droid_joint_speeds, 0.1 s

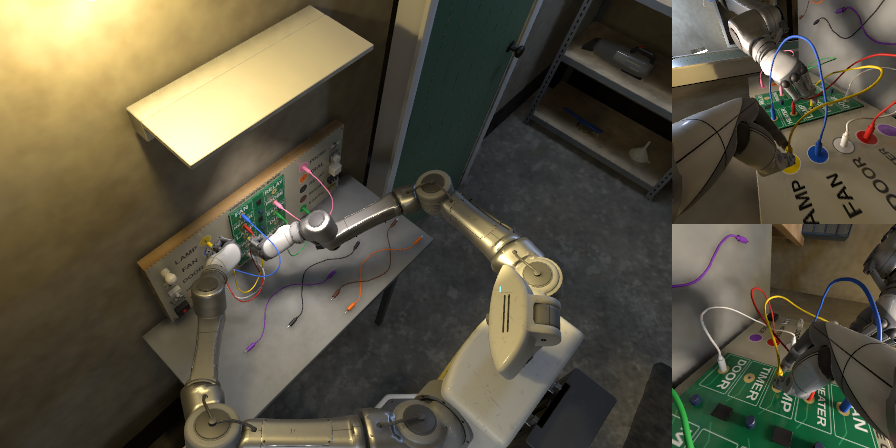R joints 73 33 -90 81 -1 -14 18, 788 73 181, 86 12 -50, -14 99 0, 0, tips 17 39 135, 18 61 136, 7 49 67, -11 47 60. L joints 78 67 -93 93 3 5 18, 792 199 290, 87 -8 -50, 9 100 1, 0, tips 16 -38 134, 17 -60 137, 7 -49 68, -12 -47 60. Torso joints 808. Base. Camera 113 529 1492, 35 -43 -83, -72 -69 6

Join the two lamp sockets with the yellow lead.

[0.00, -0.04, 0.00, -0.09, 0.01, 0.05, -0.02, 1.00, 0.000, 0.000, 0.000, 0.000, 0.000, 0.000, 0.000, 0.000, 0.000, 0.000, 0.000, 0.000, 0.01, -0.03, -0.01, -0.07, 0.01, 0.04, 0.00, 1.00, 0.000, 0.000, 0.000, 0.000, 0.000, 0.000, 0.000, 0.000, 0.000, 0.000, 0.000, 0.000, 0.000, 0.000, 0.000, 0.00]
